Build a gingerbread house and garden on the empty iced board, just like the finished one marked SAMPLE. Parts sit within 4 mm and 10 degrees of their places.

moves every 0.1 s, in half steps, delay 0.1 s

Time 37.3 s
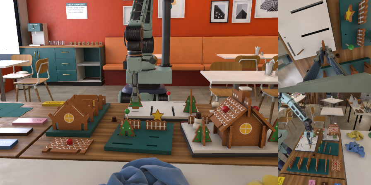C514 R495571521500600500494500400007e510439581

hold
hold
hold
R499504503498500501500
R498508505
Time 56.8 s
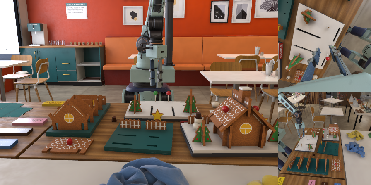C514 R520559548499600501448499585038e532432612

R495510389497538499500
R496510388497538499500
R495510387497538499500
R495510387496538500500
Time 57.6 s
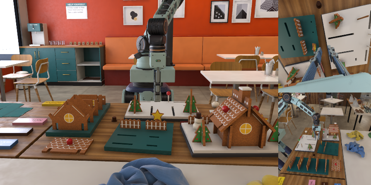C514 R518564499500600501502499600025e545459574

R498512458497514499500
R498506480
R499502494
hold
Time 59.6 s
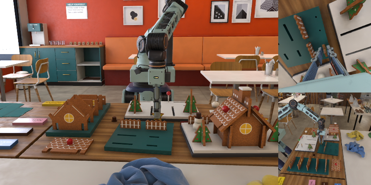C514 R517577489500600501516499599013e544472564

hold
hold
R500498500
R500482500
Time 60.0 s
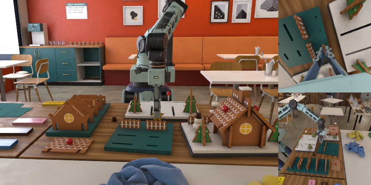C514 R517577489500600501516499599007e544472564

R504466503
R518462524500498500500
R534468550
R550478571500496500500
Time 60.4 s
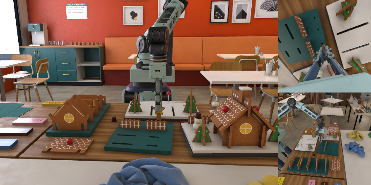C514 R520571492501600500515499599007e545468567

R559486584500496500500
R562494589501496502500e539454572
R562498589501496502500e535462572
R562500589503496501500e527464572
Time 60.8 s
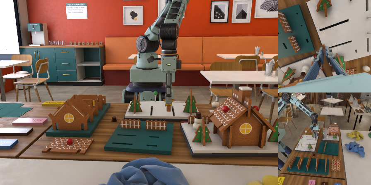C514 R533568510500600499512501599007e553456582

R561500587503496501500
R562502589502496499500
R561502587502496499500
R556500581503496501500
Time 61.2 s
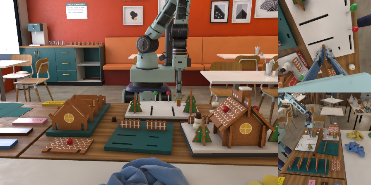C514 R548569532500600499509501600007e557446602

R551502573503496501500
R537508551
R521512530
R508510511
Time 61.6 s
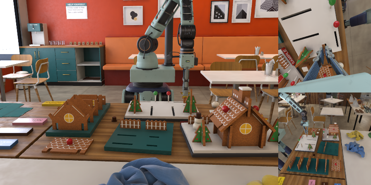C514 R556570544500600500507500600007e558443610

hold
hold
hold
R499504498
R498508496498500501500
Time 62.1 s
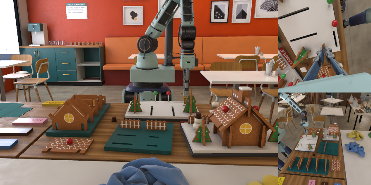C514 R557571544500600500507500600007e558443610

R498514496
R497516499
R498518501
R500518500
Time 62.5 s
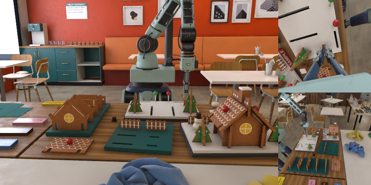C514 R556573544500600500507500600007e559444609

R500512500
hold
hold
R500502500500500500517
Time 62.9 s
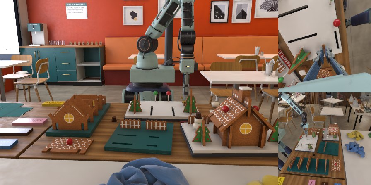C514 R556576544500600500507500600007e560445608

hold
hold
hold
R500500500
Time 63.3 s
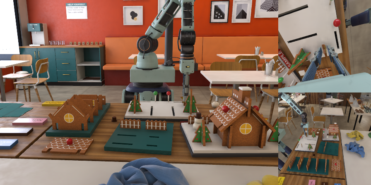C514 R556576544500600500507500600024e560445608

hold
R500488500
R500464500
R502446499
R503442501e482480530
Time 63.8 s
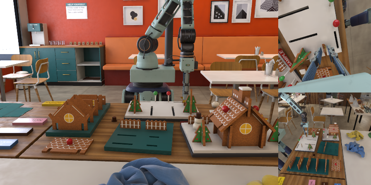C514 R556571544500600499507501600024e557442611

R491454484e490490510
R473474453e498506476
R457494425500502500500e506524444
R451508413500504500500
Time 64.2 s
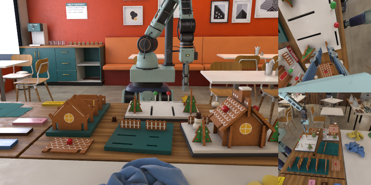C514 R554562540500600499507501600024e556441611

R447512410500504500500
R445514407500504500500
R445514407
R446514409497502499500
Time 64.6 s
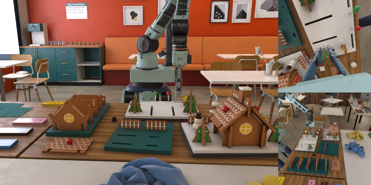C514 R541565517500600501510499599024e556452589

R445512407497504499500
R446512409
R448514408497504499500e472560427
R446514409497504499500
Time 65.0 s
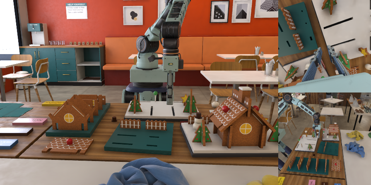C514 R530567500500600501512499599024e551461576

R447514410498504501500
R450512416
R461514432497502499500
R476514456
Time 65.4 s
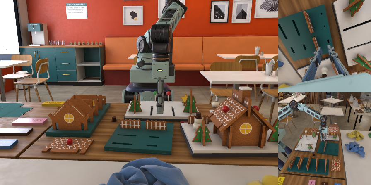C514 R519570480499600501515499599024e542476561

R489512476
hold
hold
R500498500
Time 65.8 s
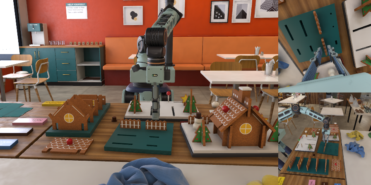C514 R515573474500600500515500599024e537482556

hold
R500512500
R500530500502502499500
R500542500
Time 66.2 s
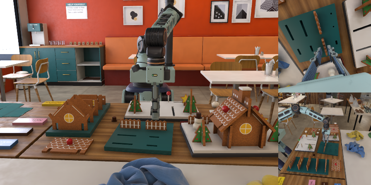C514 R515575474500600500515500599024e537483556

R497540499
R500526500
R500512500
hold
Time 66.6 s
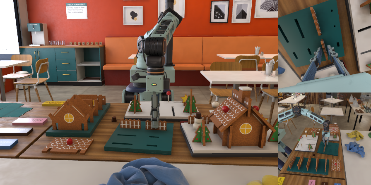C514 R515582474501600501516499599024e537486554

hold
R500500500500500500475
hold
hold
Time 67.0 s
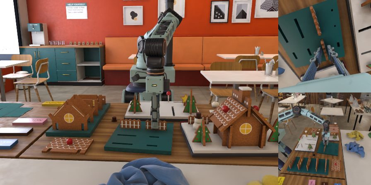C514 R515582474500600501516499599022e537486554

hold
hold
hold
R500490500
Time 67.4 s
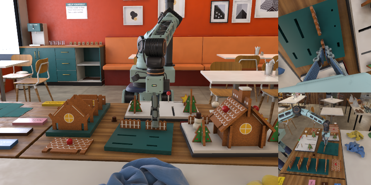C514 R515582474500600501516499599007e537486554

R500472500
R507460512
R517462536500498500500
R528468560e545440546
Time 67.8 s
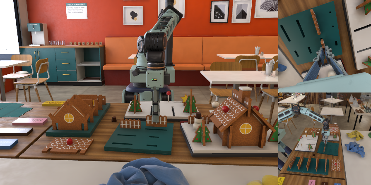C514 R516575477501600500516500599007e539479558

R536470578500498500500
R540474587501498502500
R540476590501496502500
R540476590503496501500
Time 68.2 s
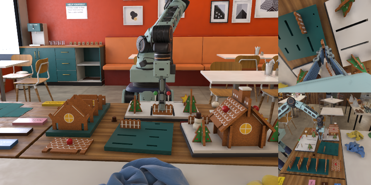C514 R524570493501600499514501599007e547467569

R540474590
R541476589503498501500e524448573
R542476591e520450578
R539476588503498501500e508454578
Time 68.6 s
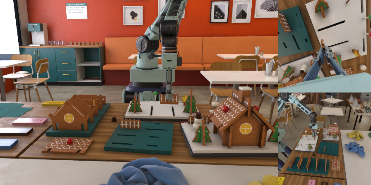C514 R534564516500600499512501599007e554450590

R539474588503496501500e500454580
R541476589e495456583
R541478589503498501500
R541482589503496501500
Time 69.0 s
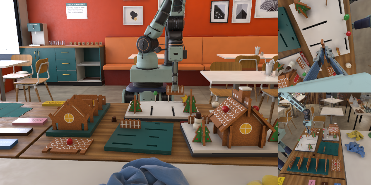C514 R542560533500600499510501600007e553442604

R542488591
R539506588
R535530577502498499500
R526554556
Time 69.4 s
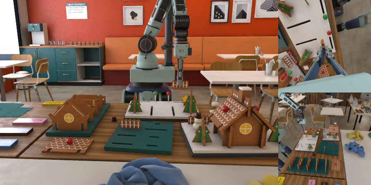C514 R550559552500600499508501600007e547435620

R515568533
R507566517500500500500
R501546506
R500526504
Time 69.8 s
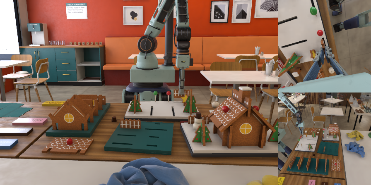C514 R554574559500600500507500600007e553438618

hold
hold
hold
hold
R502504499501498502500
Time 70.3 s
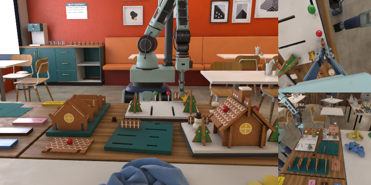C514 R554575559500600500507500600007e553438617

R502510499
R502514499
R499516498
R499518498
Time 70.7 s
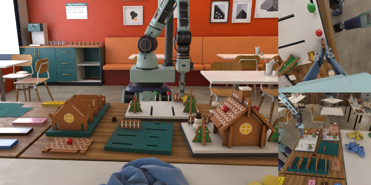C514 R554577559499600500506500600007e555440616

R500518500
hold
R500504500
hold
